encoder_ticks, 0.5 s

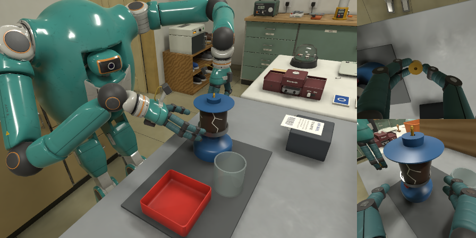R joints 44 28 -24 119 -135 64 -91, 508 11 131, 50 71 -49, 82 -57 0, 113, tips 0 -66 145, 12 64 147, -12 64 146. L joints 92 68 -77 107 -89 80 142, 474 217 86, 0 0 -100, 12 99 0, 20, tips 0 19 145, 12 -17 146, -12 -19 146. Torso joints 447. Base. Camera 867 -438 500, -58 63 -53, 76 65 -5
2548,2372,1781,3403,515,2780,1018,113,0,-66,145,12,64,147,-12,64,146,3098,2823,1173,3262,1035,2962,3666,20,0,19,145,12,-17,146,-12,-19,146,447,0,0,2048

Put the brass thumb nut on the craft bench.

2552,2375,1781,3405,517,2789,1022,113,0,-66,145,12,64,147,-12,64,146,3024,2784,1145,3235,957,2893,3659,6,0,3,139,12,-6,142,-12,-5,142,447,0,0,2048
